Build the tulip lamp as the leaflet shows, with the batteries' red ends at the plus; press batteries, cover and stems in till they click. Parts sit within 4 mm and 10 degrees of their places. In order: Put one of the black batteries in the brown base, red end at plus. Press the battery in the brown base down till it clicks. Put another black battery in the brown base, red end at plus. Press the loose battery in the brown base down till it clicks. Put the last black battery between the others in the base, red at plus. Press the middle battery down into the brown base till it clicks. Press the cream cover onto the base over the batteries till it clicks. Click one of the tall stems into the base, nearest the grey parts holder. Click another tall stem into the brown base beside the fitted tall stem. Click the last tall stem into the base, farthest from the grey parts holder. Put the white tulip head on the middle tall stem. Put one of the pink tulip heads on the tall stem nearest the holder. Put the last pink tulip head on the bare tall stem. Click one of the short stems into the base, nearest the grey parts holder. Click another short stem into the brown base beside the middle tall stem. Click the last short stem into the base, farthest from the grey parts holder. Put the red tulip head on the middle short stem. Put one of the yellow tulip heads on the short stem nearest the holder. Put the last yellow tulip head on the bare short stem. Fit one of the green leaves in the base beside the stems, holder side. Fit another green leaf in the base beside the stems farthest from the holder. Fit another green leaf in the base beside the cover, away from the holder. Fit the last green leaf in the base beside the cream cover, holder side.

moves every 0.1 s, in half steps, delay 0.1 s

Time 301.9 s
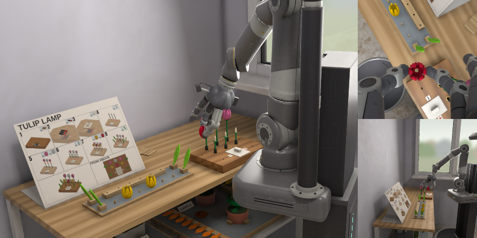C519 R516657674455589502492494599029t500472676i530595676m500525678r470595676e575539596

R533488535500536500500
R531492539500536500500
R532496543502536499500
R530498545502536499500
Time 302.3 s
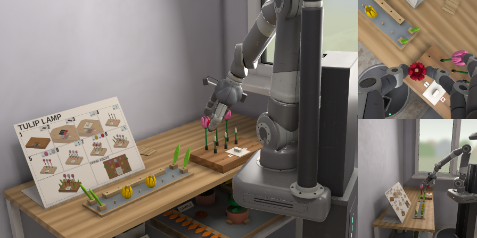C519 R523655683457589515521494598029t500473676i530595676m500525678r470595676e575539593

R530500545500536500500
R530504545500536500500
R529506546502536499500
R527506547502536499500
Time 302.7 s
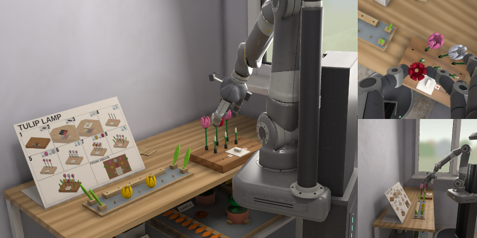C519 R529655692462589524544494590029t500473676i530595676m500525678r470595676e574539595

R524514549502536499500
R520522550500536500500
R512532546500532500500
R505538541500526500500
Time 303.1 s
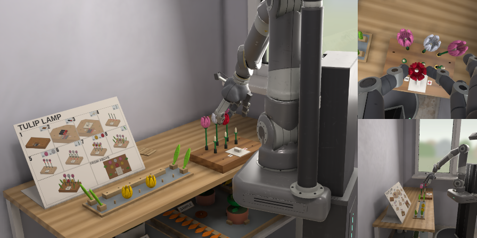C519 R535659705472589534569494572029t500473676i530595676m500525678r470595676e569538604

R501532524500514500500
R500520507
R500510497502500499500
hold
